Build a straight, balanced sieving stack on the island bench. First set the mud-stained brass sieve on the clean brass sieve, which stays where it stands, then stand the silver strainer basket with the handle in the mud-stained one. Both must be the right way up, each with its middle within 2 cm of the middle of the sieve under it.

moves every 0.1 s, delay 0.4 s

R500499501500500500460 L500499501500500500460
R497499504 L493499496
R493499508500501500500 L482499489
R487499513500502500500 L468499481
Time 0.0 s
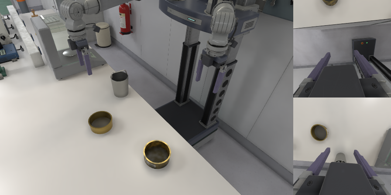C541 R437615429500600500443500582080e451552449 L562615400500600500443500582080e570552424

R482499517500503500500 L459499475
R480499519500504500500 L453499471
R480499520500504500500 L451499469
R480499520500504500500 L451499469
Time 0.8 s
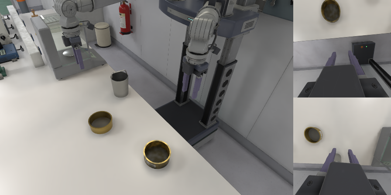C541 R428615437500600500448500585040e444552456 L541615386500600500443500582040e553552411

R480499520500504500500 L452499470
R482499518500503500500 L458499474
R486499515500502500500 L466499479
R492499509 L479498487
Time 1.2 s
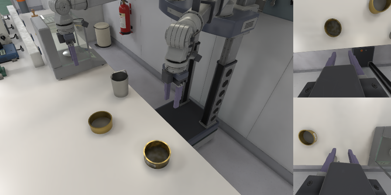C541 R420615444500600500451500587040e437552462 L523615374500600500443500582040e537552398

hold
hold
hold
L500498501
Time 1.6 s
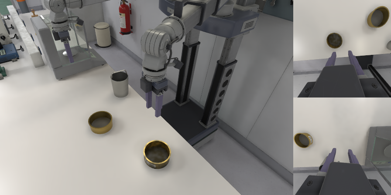C541 R413615450501600500455500589040e431552468 L508615364500600500443500582040e522552386

L500499501
R500503501e501504501 L500502501e500504500
R500509502e501510501 L500508501e500510500
R500516502e501518501 L500516501e500518500
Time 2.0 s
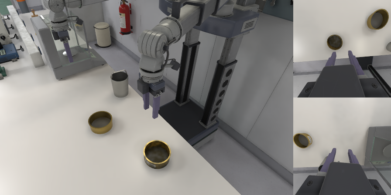C541 R413615451501600500455500589040e430552468 L507615363500600500443500582040e520552385

R500523501e501522501 L500523501e500522500
R500529501e501525500 L500529501e500525500
R501531501e501526500 L501530501e500526500
R501531501e501525500 L501530501e500525500
R501531501e501525500 L501531501e500525500
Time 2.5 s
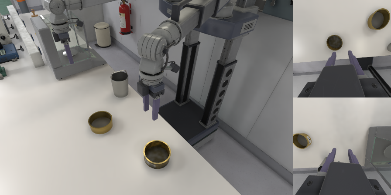C541 R413617451500600500455500589040e430555469 L507617363500600500443500582040e520555385

R500531501e500525500 L500530501e500525500
R500531501e501525500 L500531501e500525500
R500531501e500525500 L500531501e500525500
R500531501e501525500 L500531501e500525500
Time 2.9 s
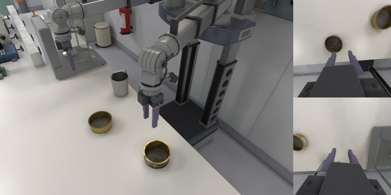C541 R413627451500600500455500589040e431565469 L507627363500600500443500582040e520565385

R500530501e501525500 L500530501e500525500
R500531501e501525500 L500531501e500525500
R500530501e501525500 L501530501e500525500
R501528501e501525500 L501527501e500525500
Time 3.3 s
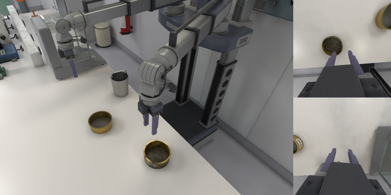C541 R413638451500600500455500589040e431575469 L507638363500600500443500582040e520575385

R501522501e501523500 L501522501e500523500
R501514501e501515500 L500514501e500515500
L500504501
hold
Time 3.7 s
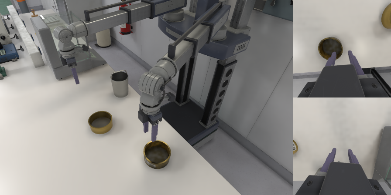C541 R413648451500600500455500589040e430585469 L507648363500600500443500582040e520585385

hold
R500501501 L500500501
R500507500e501509500 L500507501e500509500
R500516500e501517500 L500516501e500517500
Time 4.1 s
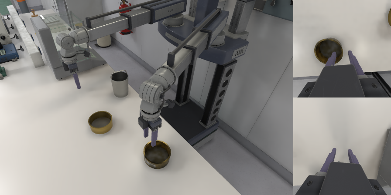C541 R413654451501600500455500589040e431592469 L507655363500600500443500582040e520592385

R500521501e501523500 L501521500e500523500
R500520501e501521501 L501520500e500521500
R500512501e501513501 L501512501e500513500
hold
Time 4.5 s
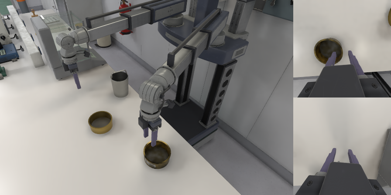C541 R413655451501600500455500589040e431592469 L507655363500600500443500582040e520592385

L500498501
hold
hold
hold
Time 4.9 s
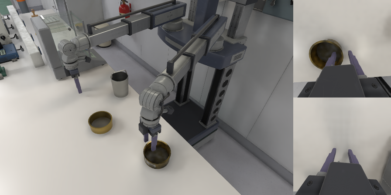C541 R413663451501600500455500589040e430600468 L507663363500600500443500582040e520600385

L500498501500500500460
hold
hold
hold
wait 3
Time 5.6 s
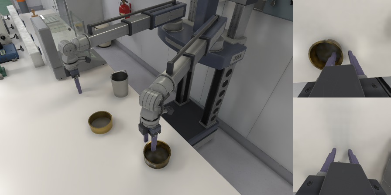C541 R413663451501600500455500589040e430600468 L507663363500600500443500582040e520600385

hold
hold
hold
hold
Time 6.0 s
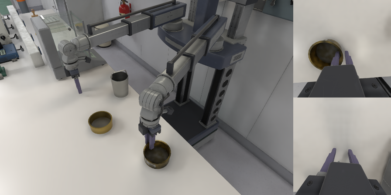C541 R413663451501600500455500589040e430600468 L507663363500600500443500582013e519600385

hold
R500497501 L501497501
R500492501e501493501 L501492501e501493500
R501483501e501485501 L501483501e500485500
R501475501e501478501 L500474501e500478501
R501470501e501474500 L500469501e500474501
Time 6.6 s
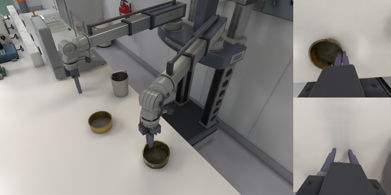C541 R413663451501600500455500589040e430600468 L507663363500600500443500582002e519600385

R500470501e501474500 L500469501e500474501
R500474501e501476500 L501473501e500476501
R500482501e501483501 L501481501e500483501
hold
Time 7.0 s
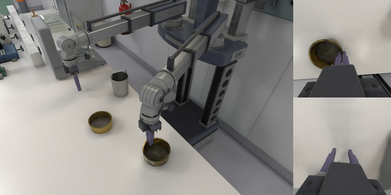C541 R413657451501600500455500589040e431595469 L507657363500600500443500582002e520595385

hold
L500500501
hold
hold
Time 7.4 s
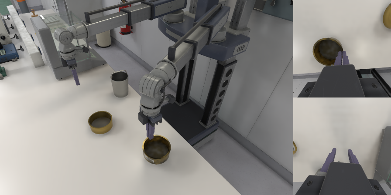C541 R413649451500600500455500589040e430586468 L507649363500600500443500582002e520586385

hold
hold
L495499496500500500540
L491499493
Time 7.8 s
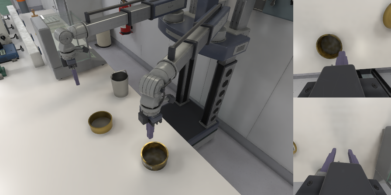C541 R413649451501600500455500589040e430586468 L507649363500600500443500582000e520586385

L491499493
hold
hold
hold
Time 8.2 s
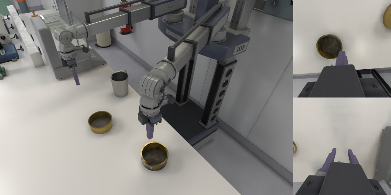C541 R413649451500600500455500589040e430586468 L506649363500600500443500582000e519586385

hold
hold
hold
hold
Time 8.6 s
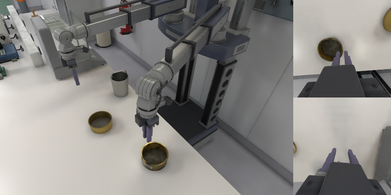C541 R413649451501600500455500589040e430586468 L504649361500600500443500582013e517586382

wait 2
R501501501 L501501501
R501507501e501509500 L501507501e500509501
R500516501e501517500 L500516501e500517501
R500525501e501523500 L500524501e500523501
R500529501e501526500 L500528501e500526501
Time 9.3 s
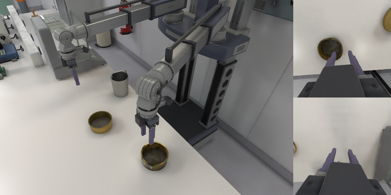C541 R413649451501600500455500589040e430586468 L504649361500600500443500582040e517586382

R500528501e501526501 L500527501e500526501
R500523501e501524500 L500522501e500524500
R500514501e501516500 L500514501e500516500
hold
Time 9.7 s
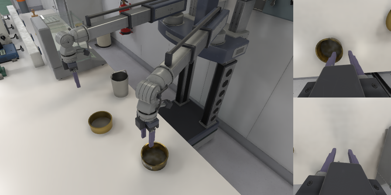C541 R413654451500600500455500589040e430591468 L504654361500600500443500582040e517591382

hold
L501497501500500500460
hold
hold
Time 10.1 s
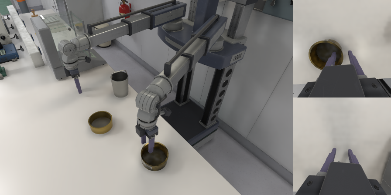C541 R413663451500600500455500589040e430600469 L504663361500600500443500582040e517600383

hold
hold
hold
hold
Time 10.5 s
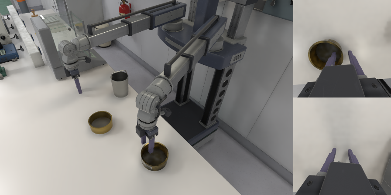C541 R413663451501600500455500589040e430600469 L504663361500600500443500582036e517600382

hold
hold
hold
R501498501 L500497501
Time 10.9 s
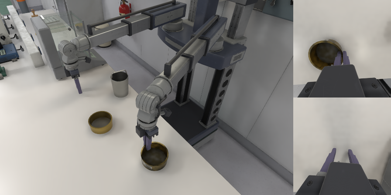C541 R413663451501600500455500589040e430600469 L504663361500600500443500582003e517600382

R501492501e501494500 L500492501e500494501
R500484501e501485500 L500483501e500485501
R500475501e501478500 L501474501e500478501
R500470501e501475500 L501469501499500500500e500475501
R501470501e501474500 L501469501e500474501
R501474501e501475500 L500473501e500475501
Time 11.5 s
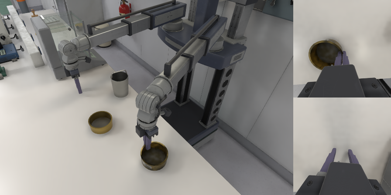C541 R413662451501600500455500589040e431600469 L504662361500600501443500582002e517600382

R500481501e501483500 L500481501e499483500
R500491501
hold
hold
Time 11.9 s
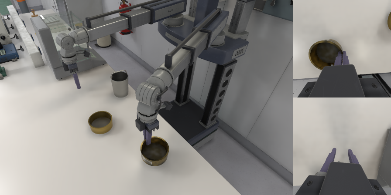C541 R413653451500600500455500589040e430590469 L504653361500600500443500582002e517590383

L489498509
L476498519
L462498530
L455498534
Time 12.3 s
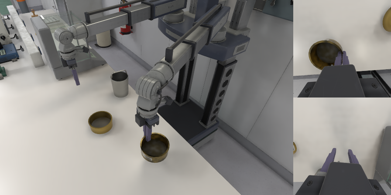C541 R413649451501600500455500589040e430586469 L504649361500600500443500582002e517586383

L451498537
L450498538
L450498539
L450498538
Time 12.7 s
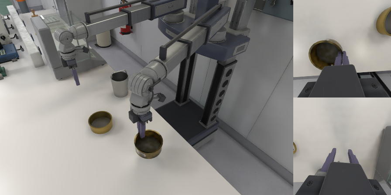C541 R413649451500600500455500589040e430586469 L497649367500600500443500582002e511586388

L450498538
L451498537
L450498538
L452498537
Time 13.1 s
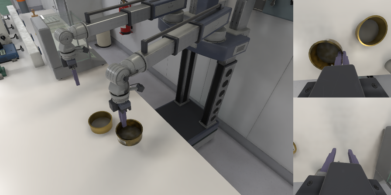C541 R413649451501600500455500589040e431586469 L478649380500600500443500582002e494586399

L460498531
L470498524
L484498513
L494498506
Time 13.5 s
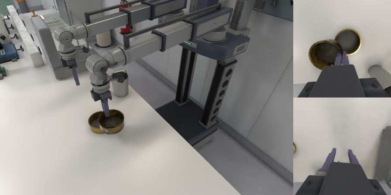C541 R413649451501600500455500589040e430586469 L458649394500600500443500582002e477586411

hold
hold
hold
R501503500e501505500 L501502500e500505500
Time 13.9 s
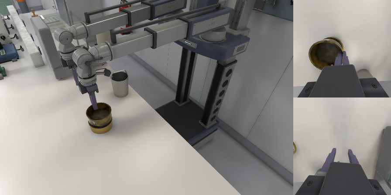C541 R413649451501600500455500589040e430586469 L445649403500600500443500582002e466586418

R501509500e501510500 L501508500e500510500
R501513500e501514500 L501512501e500514500
R500509501e501511501 L501509501e500511500
hold
hold
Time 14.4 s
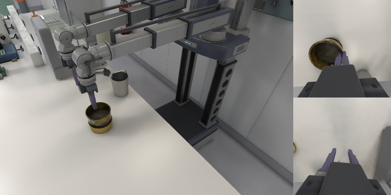C541 R413649451501600500455500589040e430586469 L445649403500600500443500582002e466586418

hold
L500499500500500500532
hold
hold
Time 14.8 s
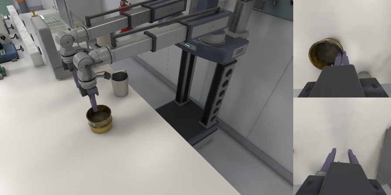C541 R413653451501600500455500589040e430590468 L445653403500600500443500582002e466590418

L501499501
hold
hold
hold
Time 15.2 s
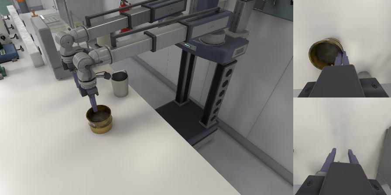C541 R413653451501600500455500589040e430590469 L445653403500600500443500582002e465590418

hold
hold
hold
R501498501 L501498501
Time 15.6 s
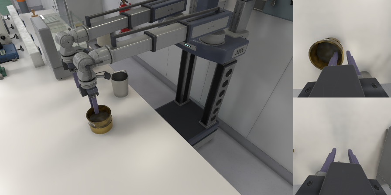C541 R413653451501600500455500589040e430590469 L445653403500600500443500582028e466590418

R501493501e501495500 L501493501e500495500
R501485500e501487500 L501485500e500487500
R501476500e501479500 L500476500e500479500
R501469500e501475500 L501469500e500475500
R501466501e501474501 L501466501e500474500
R501467501e501475501 L501467501e500475500
R500467501e501475501 L500466501e500475500
